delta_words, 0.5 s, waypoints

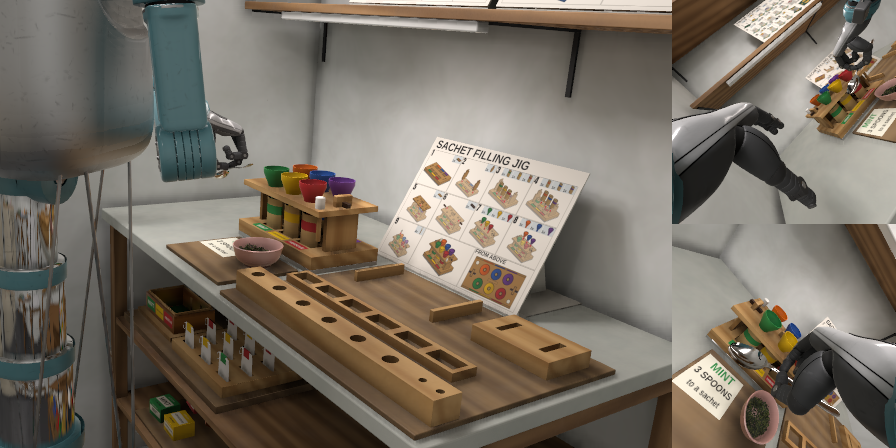R -197 306 1499, 22 98 3, 78 -19 60, 0, tips 18 38 106, 19 52 108, 7 44 70. L -473 263 1690, 50 86 14, -83 52 -23, 96, tips 15 12 123, 21 -106 124, 4 -106 125. Base. Camera 495, 2 26 97, 100 -7 0

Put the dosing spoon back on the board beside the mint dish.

R left 41 down 107 near 49 tipaway 18 tipleft 11 open 1t500502499i501495497m500500500 L right 0 B500500500
